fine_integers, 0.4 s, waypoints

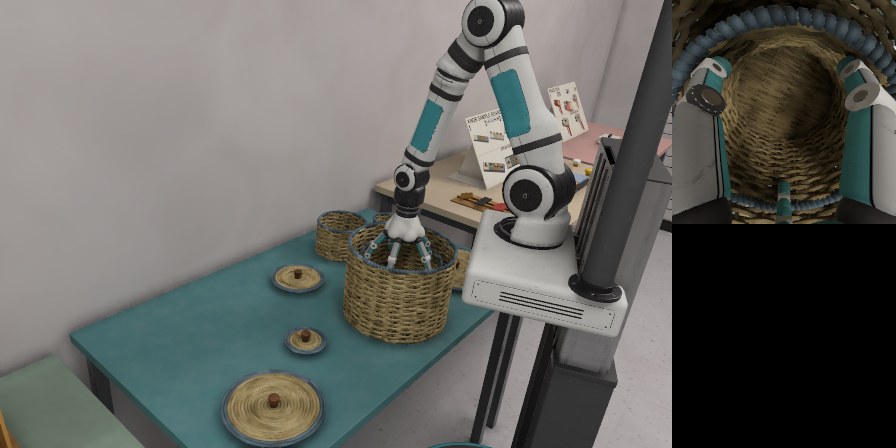R 351 -131 918, 0 0 -100, -49 87 0, 158, tips 0 -94 144, 90 -30 144, 56 76 144, -55 76 145, -90 -29 145. Base. Camera 133 1133 1621, 28 -86 -43, -94 -33 7
35053,-13107,91761,8032,-30355,39,15810,0,-9431,14378,9005,-2955,14370,5578,7621,14440,-5527,7585,14461,-8969,-2918,14484,0,0,0

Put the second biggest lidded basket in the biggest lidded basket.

35051,-13055,91891,8027,-30353,52,14946,0,-8123,14681,7546,-2501,14668,4774,6567,14634,-4719,6531,14660,-7713,-2465,14684,6,-3,0
